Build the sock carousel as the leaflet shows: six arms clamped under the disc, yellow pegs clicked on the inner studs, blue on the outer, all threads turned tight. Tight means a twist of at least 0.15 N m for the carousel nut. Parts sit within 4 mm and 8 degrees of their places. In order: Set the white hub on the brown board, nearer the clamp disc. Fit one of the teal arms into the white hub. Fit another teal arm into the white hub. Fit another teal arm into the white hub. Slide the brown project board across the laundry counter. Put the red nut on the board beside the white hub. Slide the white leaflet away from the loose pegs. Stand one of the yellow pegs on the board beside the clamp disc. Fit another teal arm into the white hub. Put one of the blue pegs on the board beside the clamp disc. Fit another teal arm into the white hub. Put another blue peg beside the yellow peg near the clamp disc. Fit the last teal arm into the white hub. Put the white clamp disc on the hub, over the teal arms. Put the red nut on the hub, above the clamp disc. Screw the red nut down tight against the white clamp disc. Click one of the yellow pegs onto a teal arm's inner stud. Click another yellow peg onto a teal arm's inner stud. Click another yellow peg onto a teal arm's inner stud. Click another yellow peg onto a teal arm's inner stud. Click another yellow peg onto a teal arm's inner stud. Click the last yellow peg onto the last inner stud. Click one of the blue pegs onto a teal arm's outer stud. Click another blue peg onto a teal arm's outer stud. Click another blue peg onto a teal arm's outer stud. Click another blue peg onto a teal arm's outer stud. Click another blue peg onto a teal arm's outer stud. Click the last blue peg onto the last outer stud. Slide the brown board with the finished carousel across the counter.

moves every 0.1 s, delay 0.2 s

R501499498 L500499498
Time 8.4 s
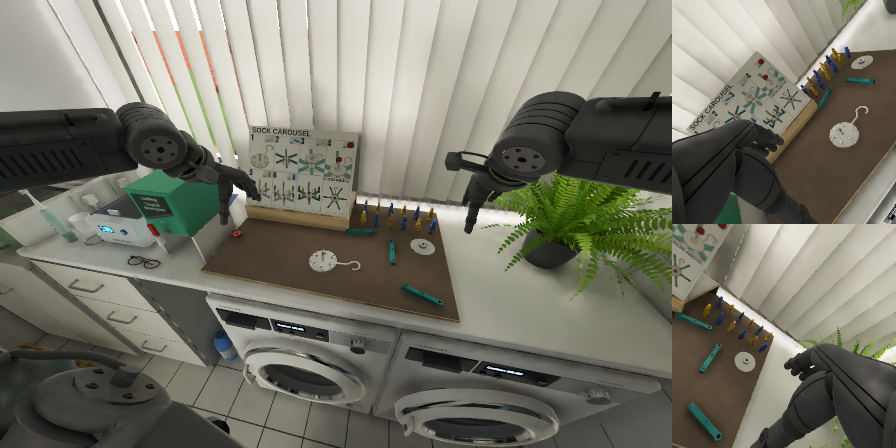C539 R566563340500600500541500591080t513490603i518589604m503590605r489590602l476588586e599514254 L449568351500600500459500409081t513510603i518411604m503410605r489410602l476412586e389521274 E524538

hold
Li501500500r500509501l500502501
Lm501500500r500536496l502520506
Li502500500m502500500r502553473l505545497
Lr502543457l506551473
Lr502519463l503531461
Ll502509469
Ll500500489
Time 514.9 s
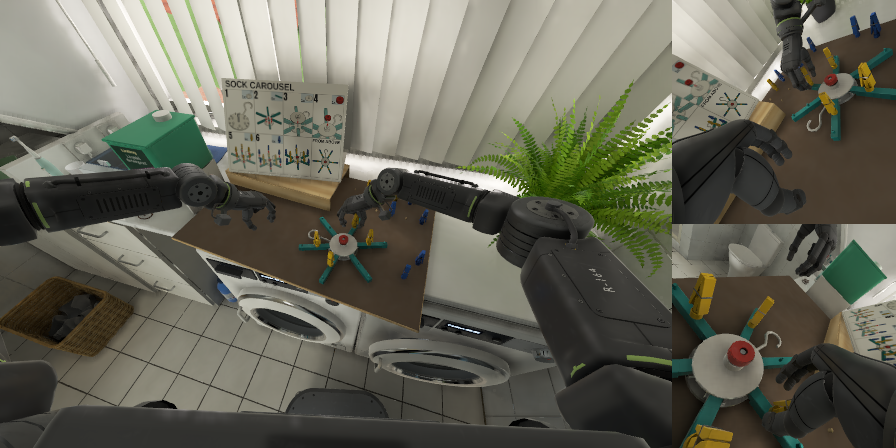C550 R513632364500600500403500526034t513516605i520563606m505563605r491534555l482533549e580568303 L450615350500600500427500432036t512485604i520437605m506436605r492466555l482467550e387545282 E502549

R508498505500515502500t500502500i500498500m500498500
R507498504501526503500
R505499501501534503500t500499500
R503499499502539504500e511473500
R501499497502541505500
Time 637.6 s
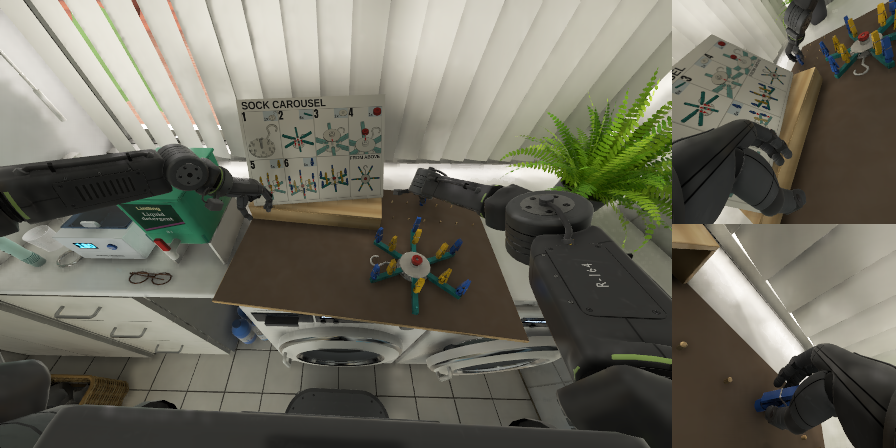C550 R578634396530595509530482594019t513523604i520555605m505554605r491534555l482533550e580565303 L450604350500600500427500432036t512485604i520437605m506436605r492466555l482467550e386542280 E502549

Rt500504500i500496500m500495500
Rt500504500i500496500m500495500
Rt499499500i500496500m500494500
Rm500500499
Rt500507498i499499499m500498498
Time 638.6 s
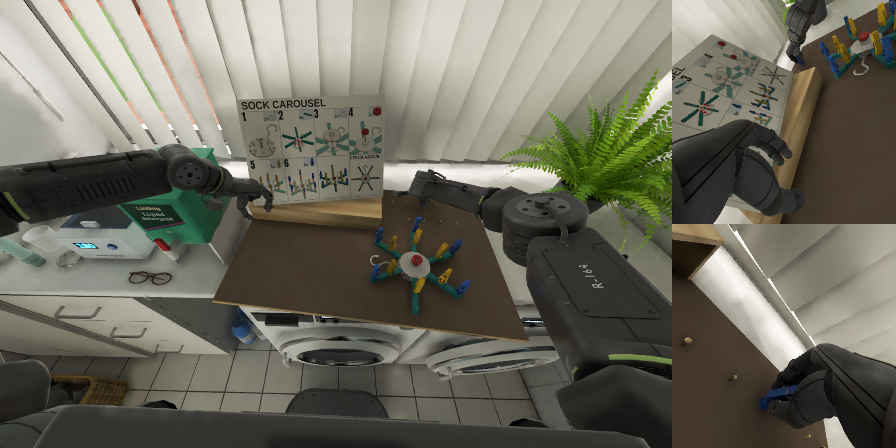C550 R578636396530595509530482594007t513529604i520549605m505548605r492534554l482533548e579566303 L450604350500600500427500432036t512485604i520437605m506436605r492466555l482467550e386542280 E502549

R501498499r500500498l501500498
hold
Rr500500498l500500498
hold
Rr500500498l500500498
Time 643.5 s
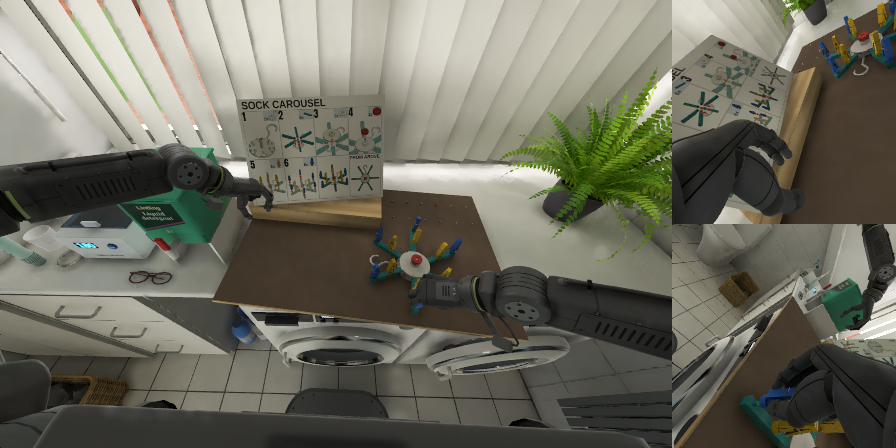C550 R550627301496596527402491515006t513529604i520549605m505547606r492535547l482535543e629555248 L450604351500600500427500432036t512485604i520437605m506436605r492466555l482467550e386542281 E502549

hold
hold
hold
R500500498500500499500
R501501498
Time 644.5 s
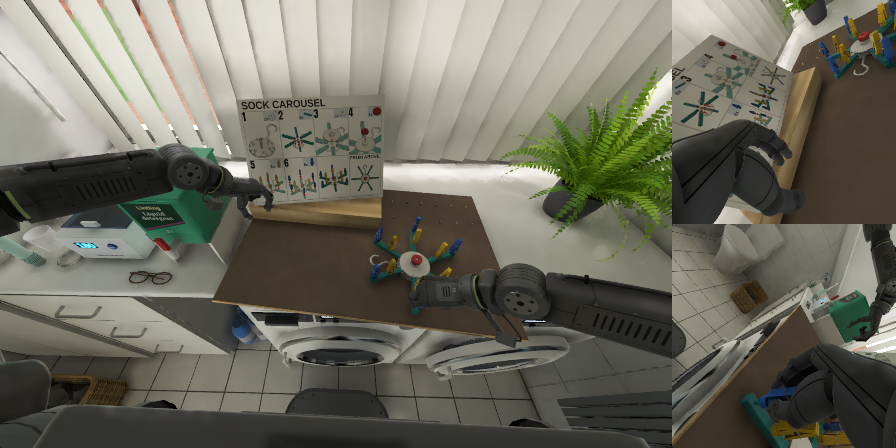C550 R550628301495596528401492507006t513529604i520549605m505547606r491536547l482535543e629556248 L450604351500600500427500432036t512485604i520437605m506436605r492466555l482467550e386542281 E502549

R500506499
R500505499
hold
hold
hold
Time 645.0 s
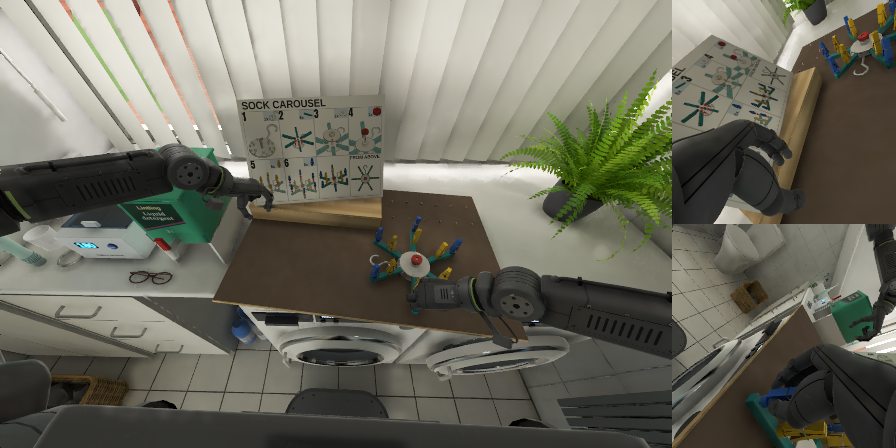C550 R550630301494596529401492507006t513529604i520549605m505547606r491536547l482535543e629557249 L450604351500600500427500432036t512485604i520437605m506436605r492466555l482467550e386542281 E502549

Rt501515495i499494498m500491495
R501503500499501500500t502519493i498491497m499489494
R502503501t502520492m499488494
R502505501499501500500
R502508500
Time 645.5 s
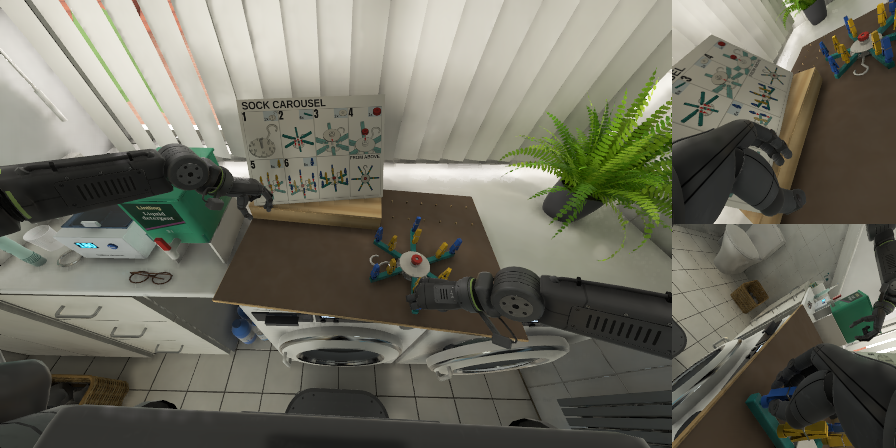C550 R550631301494596529401492507006t513530604i520549605m505547605r491536547l482535543e628557249 L450604351500600500427500432036t512485604i520437605m506436605r492466555l482467550e386542281 E502549

R501510500
R501511500
R501510500
hold
hold
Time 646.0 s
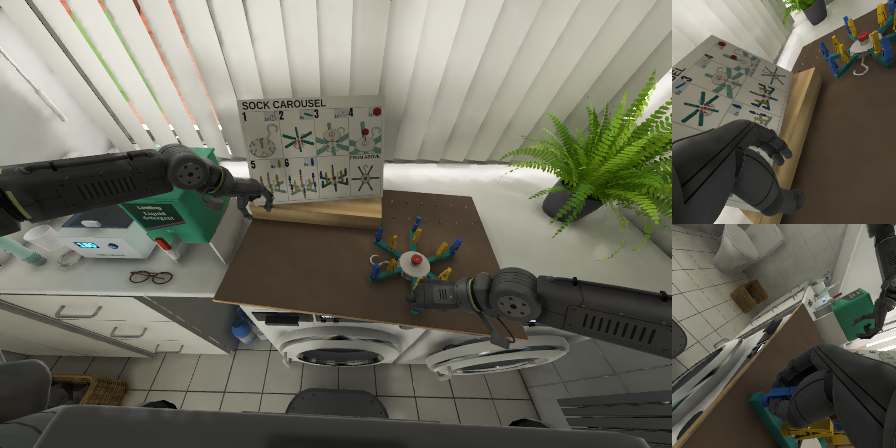C550 R550632301494596528401492508005t513530604i520549605m505547605r491536547l482535543e628557251 L450604351500600500427500432036t512485604i520437605m506436605r492466555l482467550e386542282 E502549

R501506500
hold
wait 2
R500500500500500500500
hold
hold
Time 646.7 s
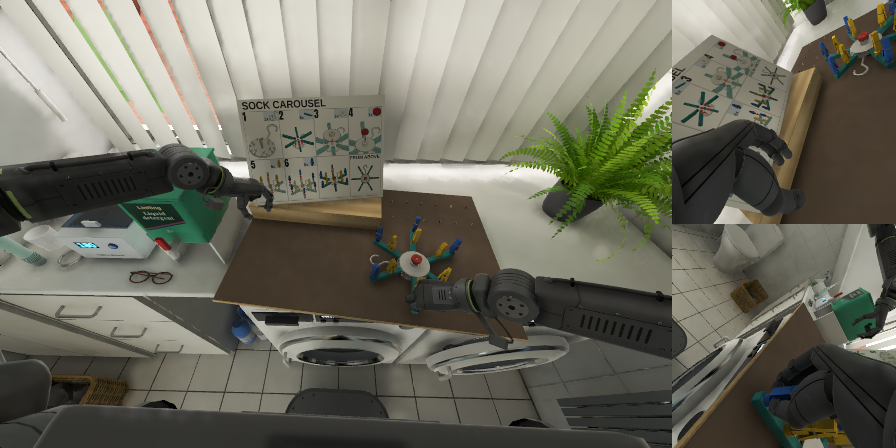C550 R550633301494596528401492508005t513530604i520549605m505547605r491536547l482535543e628557251 L450604351500600500427500432036t512485604i520437605m506436605r492466555l482467550e386542282 E502549

hold
R500500499
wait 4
R500500499
hold
hold
hold
Rt501512496i499494498m500493497 L500490499
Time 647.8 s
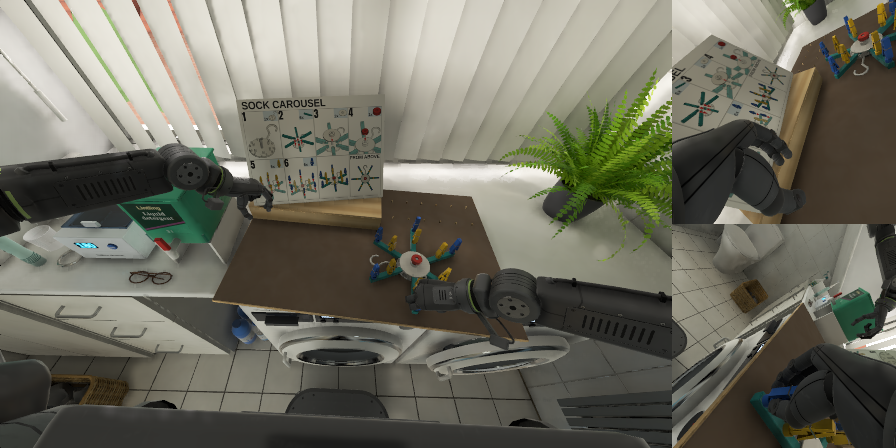C550 R550633301494596528401492508006t513530604i520549605m505547605r491536547l482535543e628557250 L450604351500600500427500432036t512485604i520437605m506436605r492466555l482467550e386542281 E502549

Rt500502500i500499500m500499500 L500482499
Rt500499500i500501500m500501500 L500482499
R500500499t500499500i500502500m500501500
Rt500499500i500502500m500502500
R500499499t500498500i500503500m500502500
R500493500t500492500i500507500m500509500r500499502l500499502
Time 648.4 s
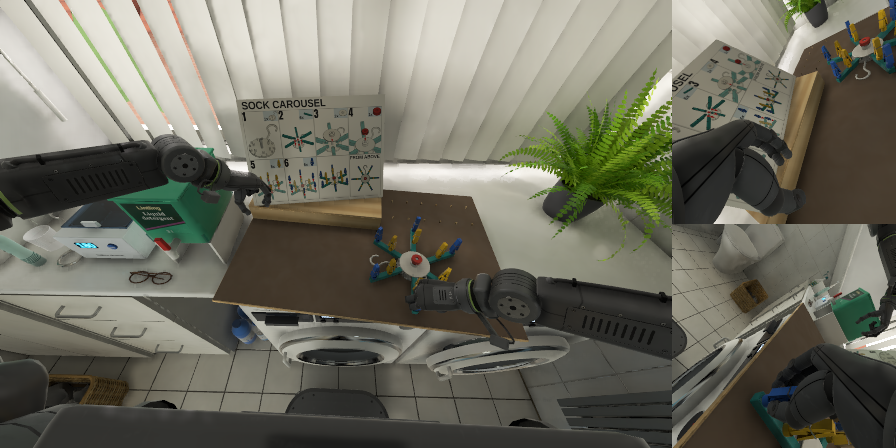C550 R550633301494596528401492508009t513528604i520551605m505549606r491536547l482535543e628557250 L450599351500600500427500432036t512485604i520437605m506436605r492466555l482467550e385541280 E502549

R501484500r500499503l500499503
R502474500499500501500t500495500r501497504l501498503
R505468501496499504500r500499505l501499504
R512468505492498510500
R518471508487496518500m500500499r500501503l500500503
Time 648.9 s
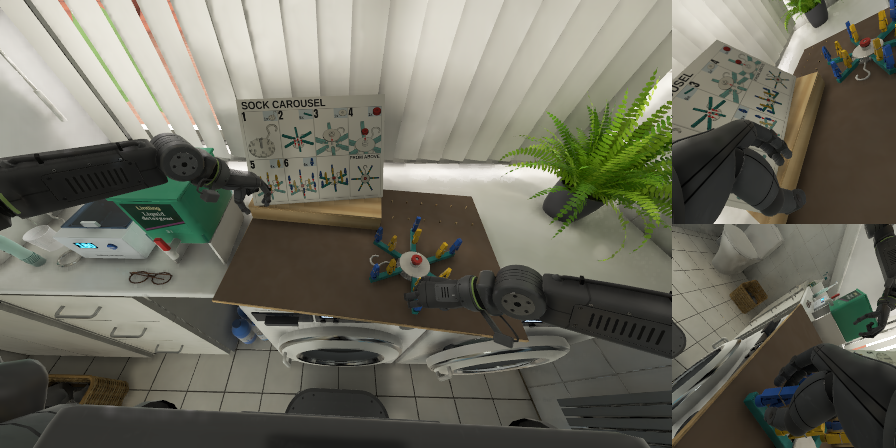C550 R550629301494596528401492508025t513520604i520558605m505558606r491534550l482534545e629556248 L450599351500600500427500432036t512485604i520437605m506436605r492466555l482467550e385541280 E502549

R524477512483493525500r500500502
R526481515482491529500
R519486514486493525500r500500501
Rr500500501
R504496504
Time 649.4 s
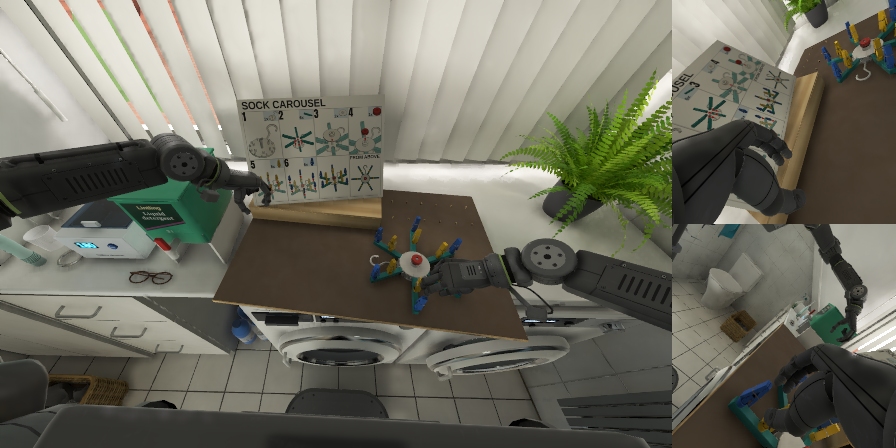C550 R557618304471595508404471505026t513520604i520559605m505558605r492534555l482533549e629555245 L450599351500600500427500432036t512485604i520437605m506436605r492466555l482467550e385541280 E502549

hold
hold
hold
B497502500
B487508500
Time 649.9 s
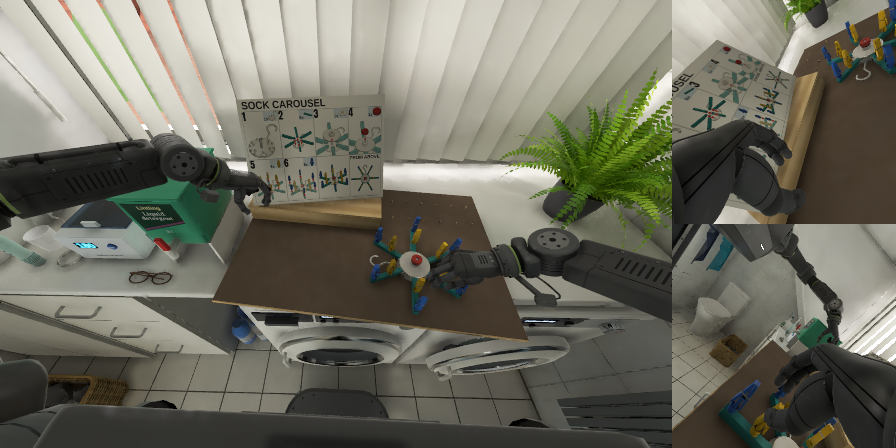C550 R559616306458591501409458504026t513520604i520559605m505558605r492534555l482533550e629555247 L450599351500600500427500432036t512485604i520437605m506436605r492466555l482467550e385541280 E502549

B474515500
R496497494 B466520501
B466520501
B473515500
B487507500
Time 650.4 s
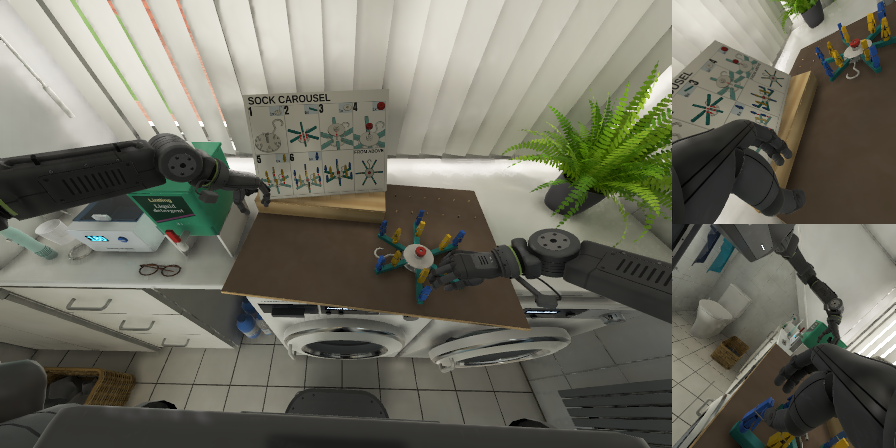C550 R559616305458591501409458504026t513520604i520559605m505558605r492534555l482533550e628555245 L450599349500600499427499432036t512485604i520437605m506436605r492466555l482467550e384541278 E502549

hold
hold
hold
hold
hold
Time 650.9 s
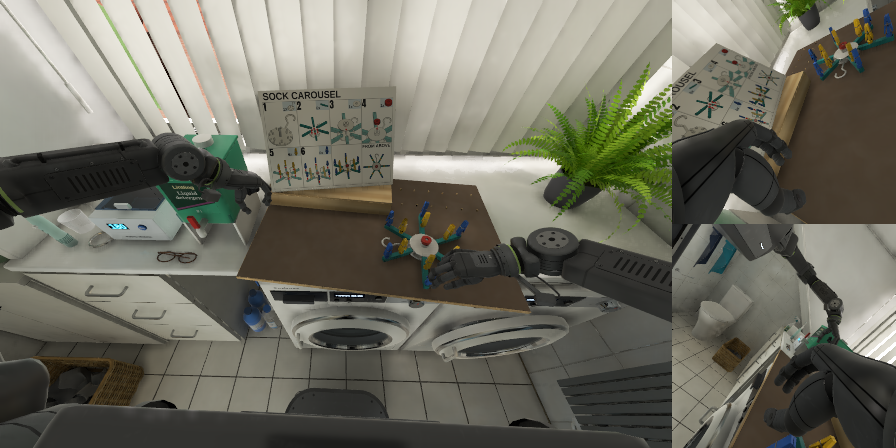C550 R559616306458591501409458504026t513520604i520559605m505558605r492534555l482533550e628555247 L450599351500600499427499432036t512485604i520437605m506436605r492466555l482467550e385541280 E502549

hold
hold
hold
hold
hold
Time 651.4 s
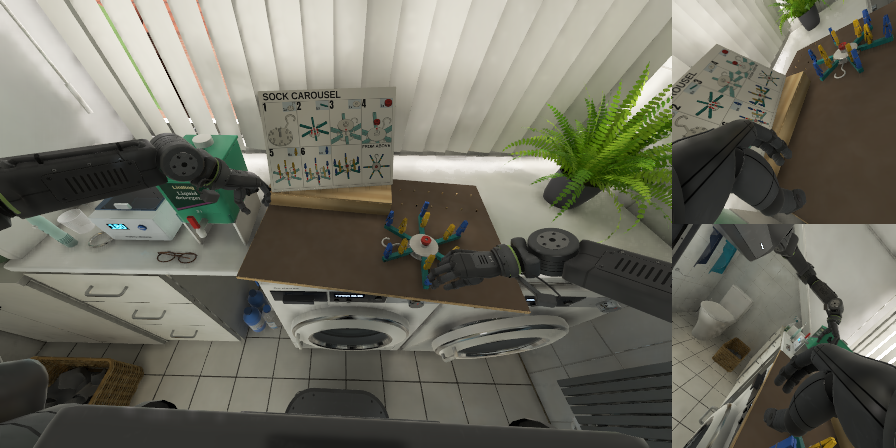C550 R559616306458591501409458504026t513520604i520559605m505558605r492534555l482533550e629556248 L450599351500600500427500432036t512485604i520437605m506436605r492466555l482467550e386541281 E502549

hold
hold
hold
L515506490t500495500i500505500m499505500
L530513480500501500500
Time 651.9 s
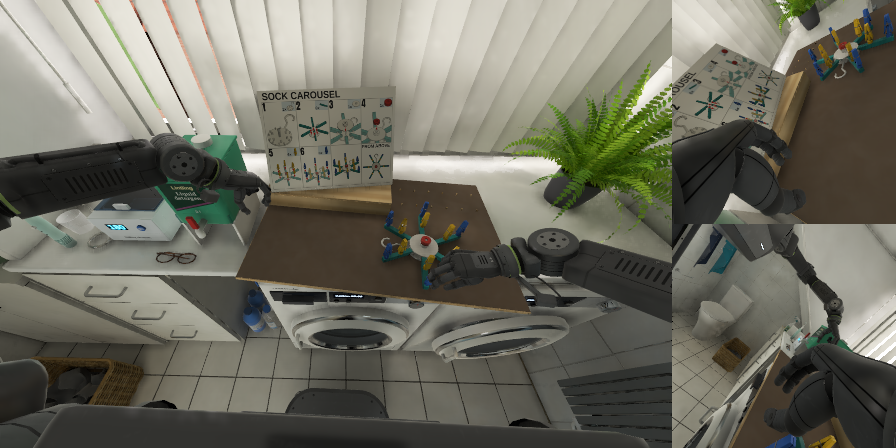C550 R559616306458591501409458504026t513520604i520559605m505558605r492534555l482533550e629555247 L450599351500600500427500432036t512485604i520437605m506436605r492466555l482467550e385541280 E502549

L546519470500502500500t500495500i500505500m500505500
L555522464t500496500i500505500m500505500
L560524461500502500500t500496500i500505500m500505500
L562526460500502499500t500496500i500505500m500505500e527506531
L563526459500502499500t500496500i500505500m500505500
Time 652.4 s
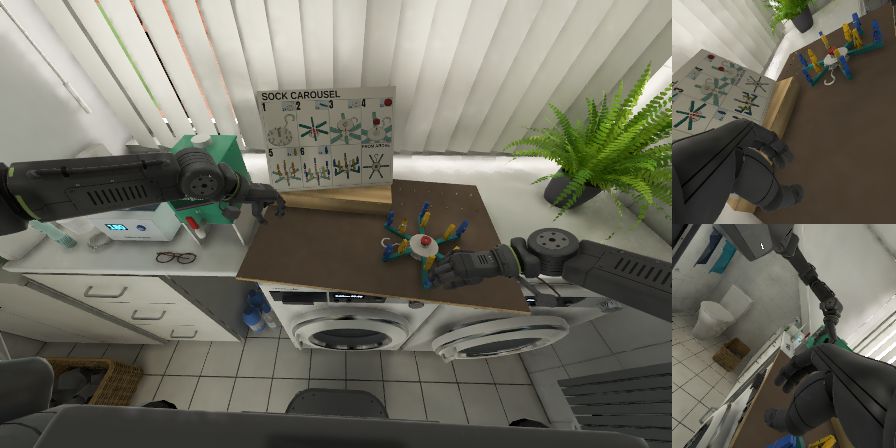C550 R559616306458591501409458504026t513520604i520559605m505558605r492534555l482533550e629555247 L463604343499600500426499433024t513479604i520443605m505443605r492466555l482467550e388541284 E502549

L563526459500502499500t500496500i500505500m500505500
L562526459500502499500t500496500i500505500m500505500
L562526459500502499500t500495500i500505500m500505500
L562526459500502499500t500495500i500505500m500505500e552531533
L563525459501502499500t500495500i500506500m500505500e558534530
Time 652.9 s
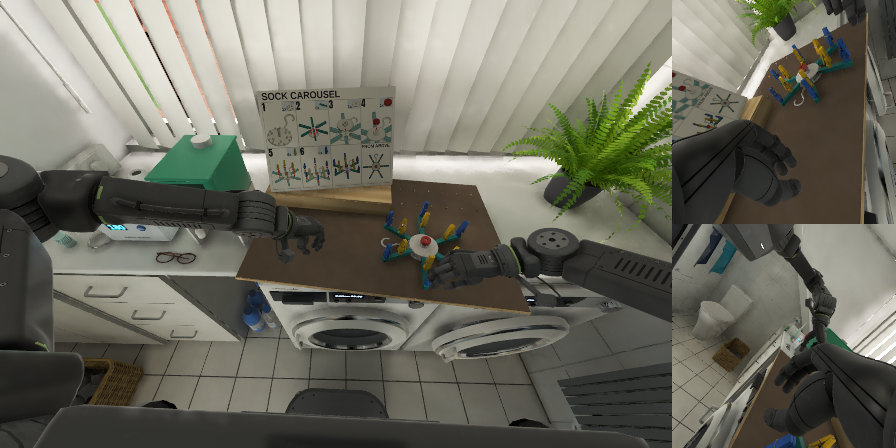C550 R559616306458591501409458504026t513520604i520559605m505558605r492534555l482533550e629555247 L488615327499600499424499435010t513473605i520451605m505451605r492466555l482467550e401546298 E502549

L563525459501502499500t500495500m500505500e562534526
L562525459500502499500t500495500e565536520
L559526461500502499500t500498499i499503499m500502499e565537513
L554526465500502499500t501491497i498505498m500504497r500500499l500500499e559534507
L542528474t501485494i498507497m499507496r500500498l500500498e547532501
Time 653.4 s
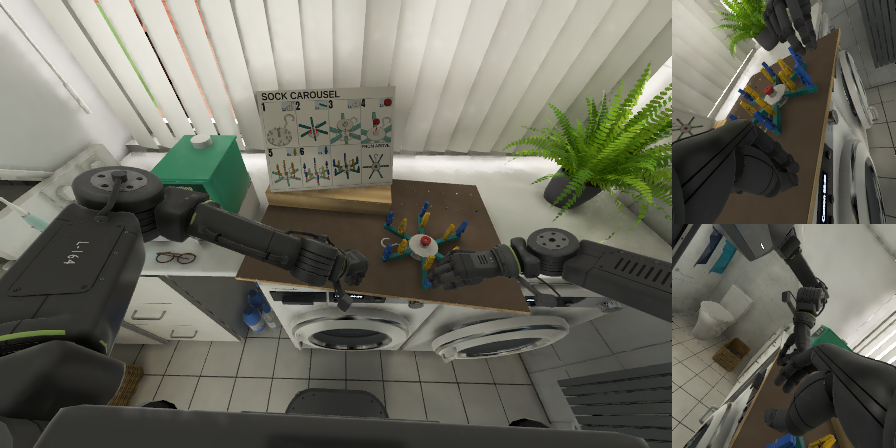C550 R559616306458591501409458504026t513520604i520559605m505558605r492534555l482533550e628555247 L514626311499600500422499437000t513466605i521458606m505458606r492466555l482467550e425560310 E502549

L529529483501501499500t501492497i499503498m500504498r500500497l501500498e535528497
L516528492t500497499i499501500m500502500l501500498e519522496
L506525498r500500498l500500498
L501517500r500499498
L499509500l500499499
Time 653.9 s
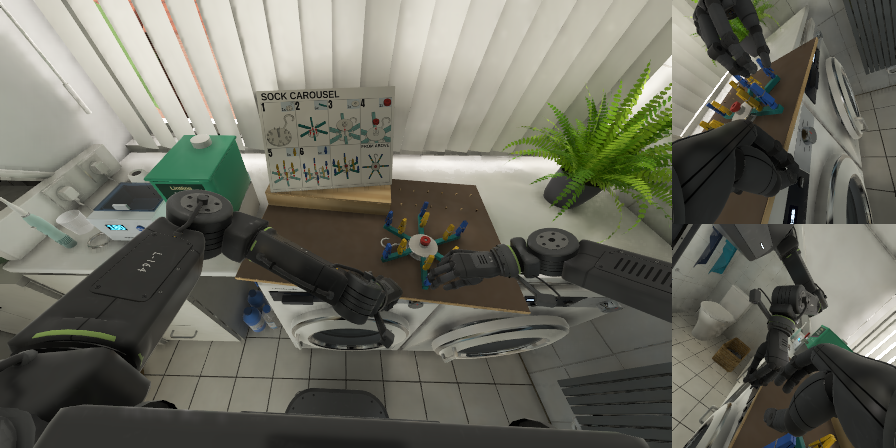C550 R559616306458591501409458504026t513520604i520559605m505558605r492534555l482533550e628555247 L530638301500600500421500439000t513464604i520458605m506459605r492466553l483467548e443572311 E502549

hold
hold
hold
hold
hold
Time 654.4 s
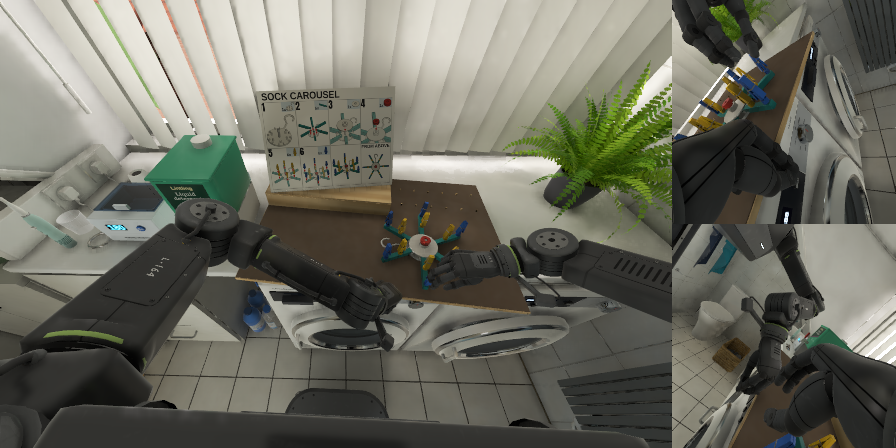C550 R559616306458591501409458504026t513520604i520559605m505558605r492534555l482533550e628555247 L531643301500600500421500439000t513465604i519458605m505459605r492465551l482466546e444575310 E502549

hold
L498499500
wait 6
L499500503
L499500508
L499499512
L500499513
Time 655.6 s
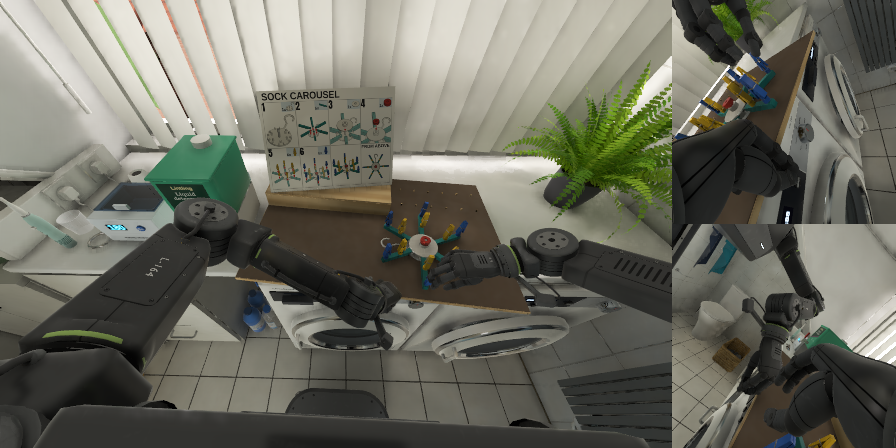C550 R559616306458591501409458504026t513520604i520559605m505558605r492534555l482533550e628555247 L531643302500600500421500439000t513465604i519458605m505459605r492465551l482466546e443575310 E502549

L500499513
L500499513
L499499515i500502499m500500499
L499499518t500496498r499500501l500500501
L499499521t500496498m499496501
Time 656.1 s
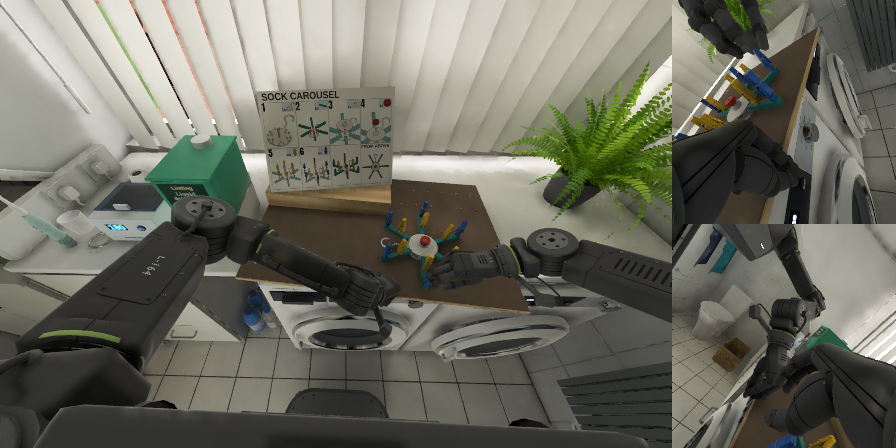C549 R559616306458591501409458504026t513520604i520559605m505558605r492534555l482533550e628556248 L531643307500600500421500439000t513466605i519459605m505462604r492465551l482466546e443574311 E502549

L498500524t500494498r500500501e500491503
L498503523500499500500m500494503
L497503524t500494498r500500499
L496502527l500500499
L495501529501500500500
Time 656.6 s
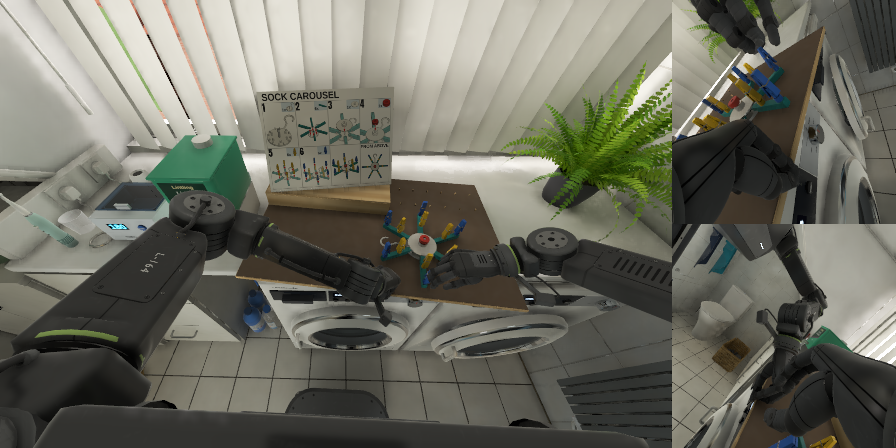C549 R559616307458591501409458504026t513520604i520559605m505558605r492534555l482533550e628556250 L532642312500600499421500439000t513468605i519461604m504471597r492465552l482466547e443572313 E502549

L496500530
L498500525
L499500523
L499500522t500495498
L499500522i500499500
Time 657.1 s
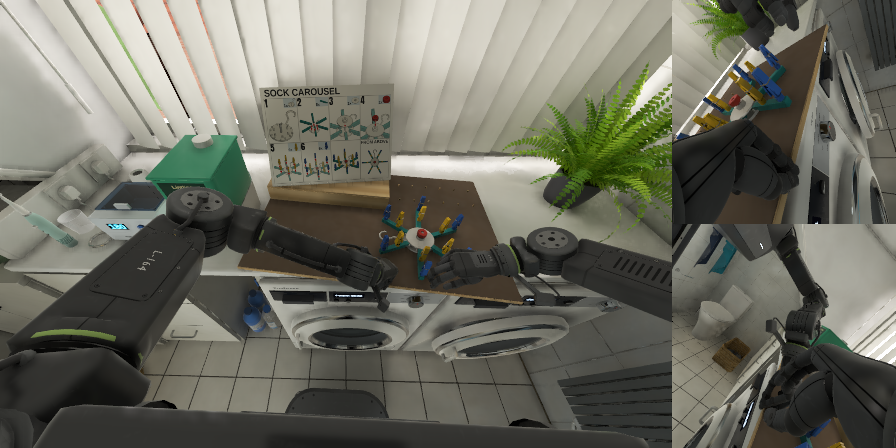C549 R559616307458591501409458504026t513520604i520559605m505558605r492534555l482533550e628556249 L532642319500600499421500439000t513467604i519461605m504473596r492465551l482466546e443570313 E502549

L499500523
L499500524m500486509
L499500523
L498500519i501499500
Lt499496498
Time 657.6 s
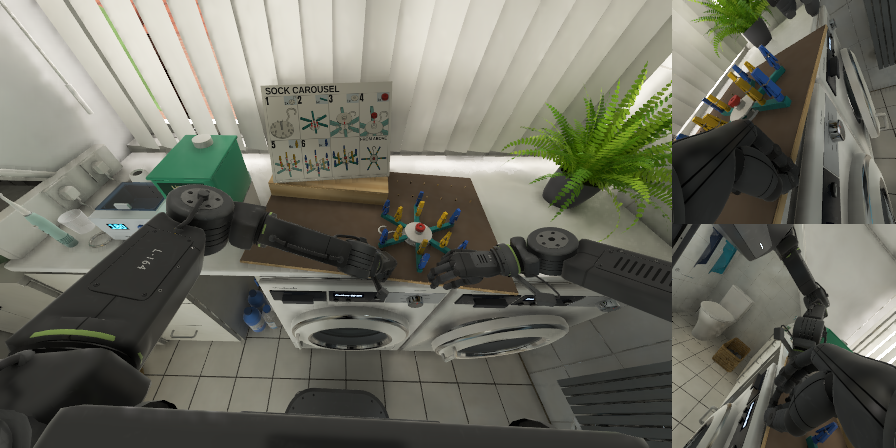C549 R559616307458591501409458504026t513520604i520559605m505558605r492534555l482533550e628556249 L532642324500600499421500439000t513468604i519461605m504473596r492465551l482466546e443569313 E502549

Li501498500
hold
Lt499496499
hold
L498500511
L498500513
L498500516t500496499
L498500518e504491502
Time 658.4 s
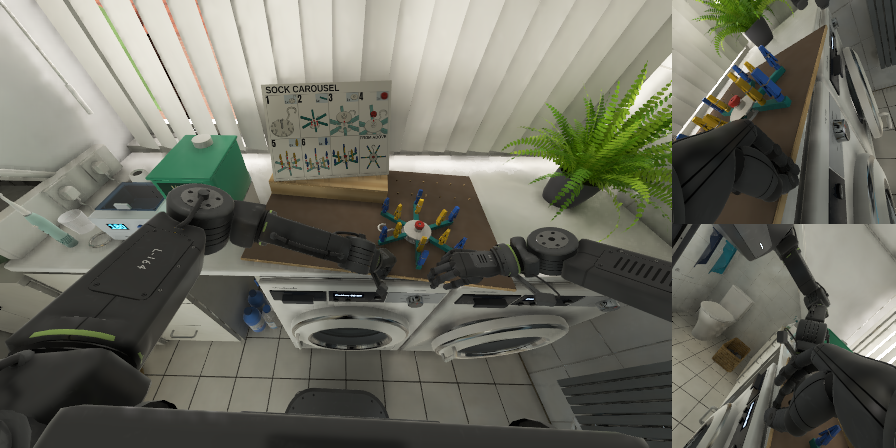C549 R559616307458591501409458504026t513520604i520559605m505558605r492534555l482533550e628556249 L532642326500600499421500439000t514468604i520461604m504473595r492465551l482466546e444569313 E502549

L497500518e503491502
Lm499485510e501495501
L497500515
hold
Li501497501
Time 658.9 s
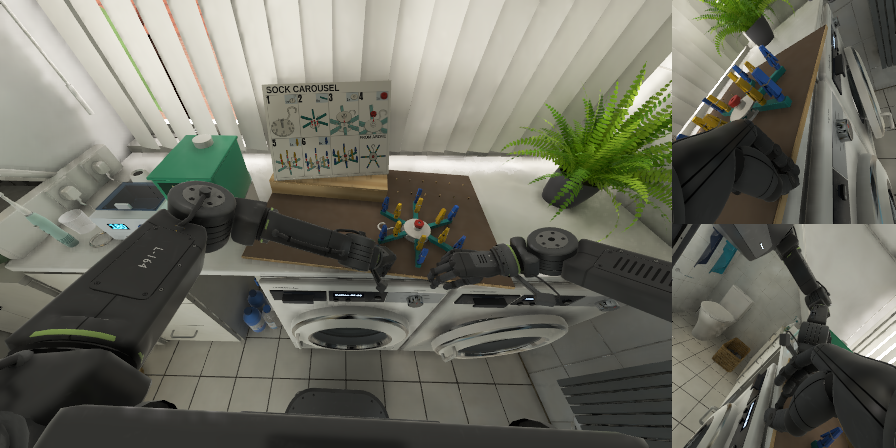C549 R559616307458591501409458504026t513520604i520559605m505558605r492534555l482533550e628556250 L533642329501600499421500439000t514468604i520461604m505474595r492465551l482466546e444568314 E502549

hold
Lm498485509
R500500502t500497500i500503500m500503500
R503498500t500492500i500509500m500509500 Lm498485509
R507496497t500488500i500512500m500512500 L498499508
R509494495 L497496501
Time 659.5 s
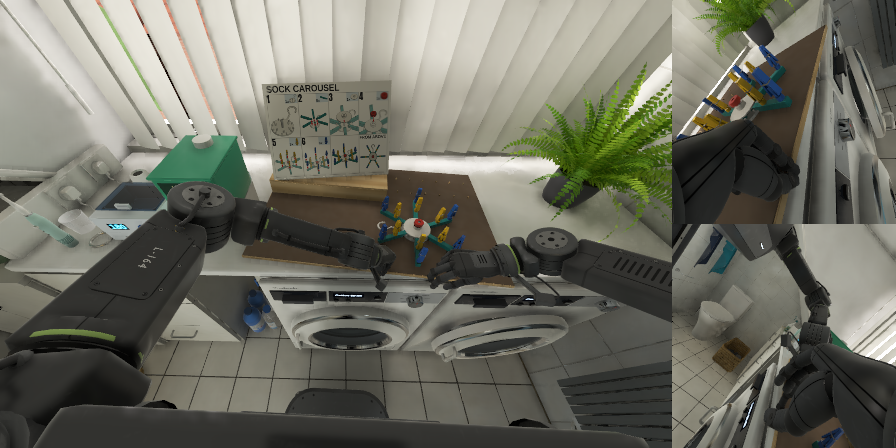C549 R559616307458591501409458504027t513519604i520559605m505559605r492534555l482533550e628556249 L533642329501600499421500439000t514468604i520461605m505473595r492465551l482466546e444568314 E502549

R511493495i500504500 L497492493t499497499
R511493494 L495483486
R511492492 L492474483i500499500m498488507
R511491490 L481471484500500500500e480478502
R511491488 L466470490m500499501e466477499
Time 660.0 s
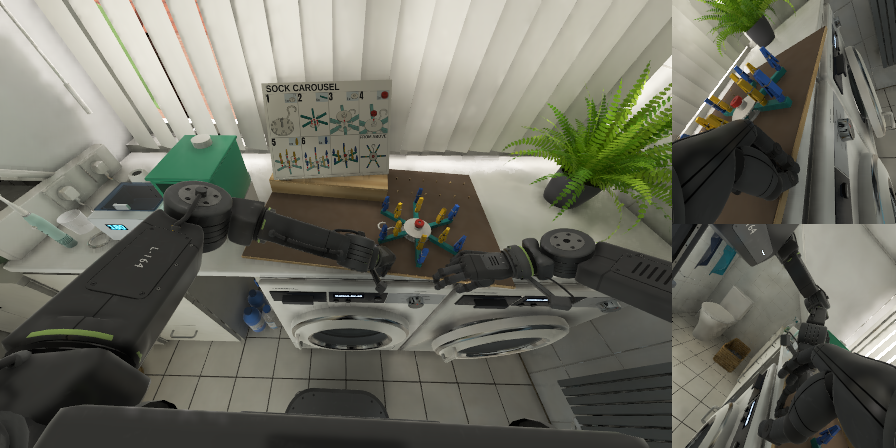C550 R563614304458591501409458504050t513508604i520571605m506571605r492534555l482533550e629555243 L532640326500600500421500439000t514466603i521459605m504464601r492465551l482466546e443567312 E502549

R511491489 L448474497500499500500t501498499e450476494
R511492491 L434478504499498500500e440475488
R511492492 L424481507499498501500t501505501i502491502m501494501r500500501l500500501
R510492492 L421482508500497501500t501518502i502479502m501481502r500501502l501501502
R507494493 L420482508t501526501i501471501m501472501r500501504l501501503
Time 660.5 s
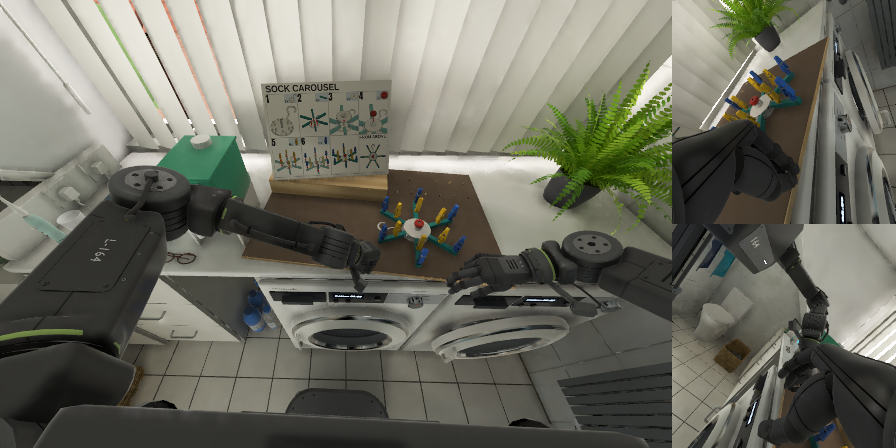C550 R568611300458591501409458504050t513508604i520571606m506571605r492534555l482533550e629554236 L517629323501600500422501438000t513466603i520460605m503459604r492466551l482466546e427559311 E502549

L420482508500498501500t500522500i500476500e435473460
L420483508499498500500i499486498m501488499e440472455
L420483508499497500500t499504499r500500501l500500501
L420483508i499499499l500500501e447486444
L421483508500497500500e450498439
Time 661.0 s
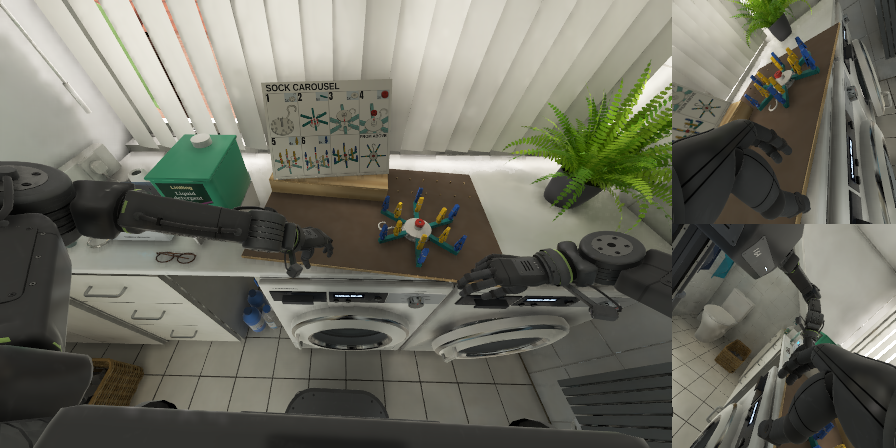C550 R571608298458591501409458504050t513508604i520571606m506571605r492534555l482533550e630554233 L485622327500600501424500436050t513493605i521429607m504430606r492467555l482467549e400548297 E502549

L426484507e459505442
L435486506500498501500i500501500e469506450
L456490504t500499501
L476495502
Lt500499500
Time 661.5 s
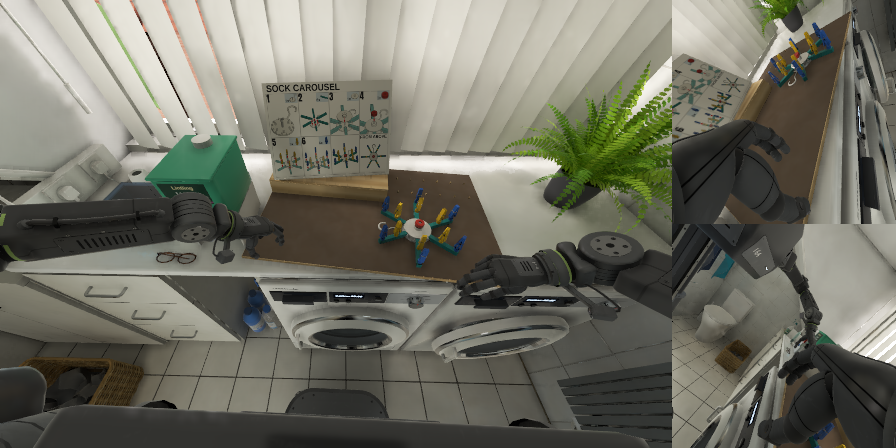C550 R571609298458591501409458504050t513508604i520571606m506571605r492534555l482533550e630554233 L455616331500600501426501433052t513493604i520428606m505429605r492467555l482467550e381547274 E502549

hold
hold
hold
hold
hold
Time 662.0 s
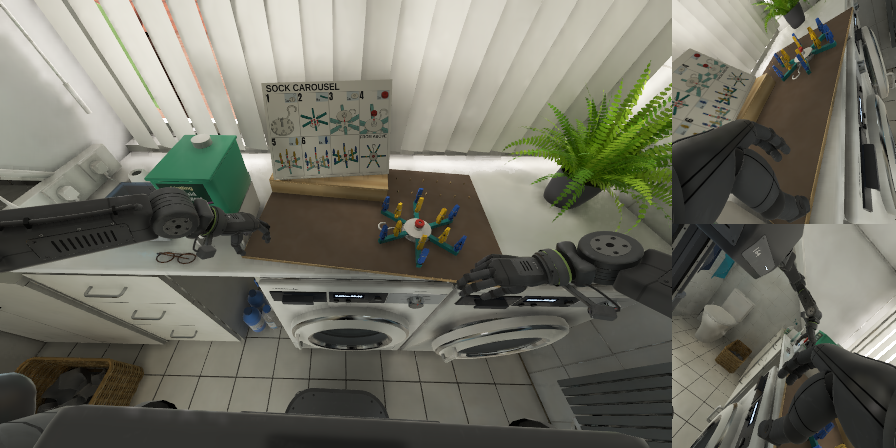C550 R571609298458591501409458504050t513508604i520571606m506571605r492534555l482533550e630554233 L449615332500600500426500433050t513492604i520429606m505429605r492467555l482467550e378547270 E502549

hold
hold
hold
hold
hold
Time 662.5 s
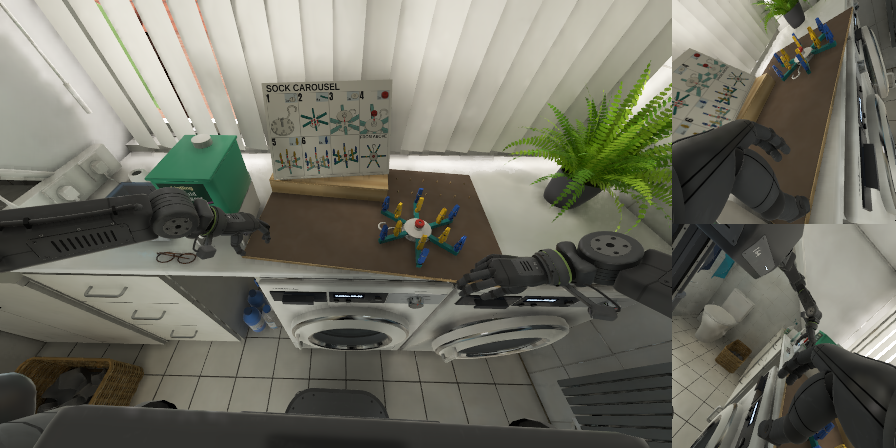C550 R571609298458591501409458504050t513508604i520571606m506571605r492534555l482533550e630554233 L449615332499600500426500433050t513492604i520429606m505429605r492467555l482467550e378547270 E502549

hold
hold
hold
hold
hold
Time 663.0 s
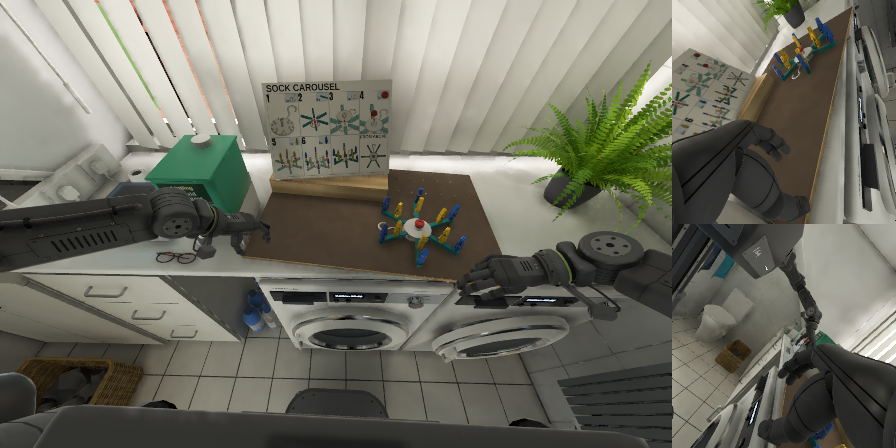C550 R571609298458591501409458504050t513508604i520571606m506571605r492534555l482533550e630554233 L449615332499600500426500433050t513492604i520429606m505429605r492467555l482467550e378547270 E502549

done
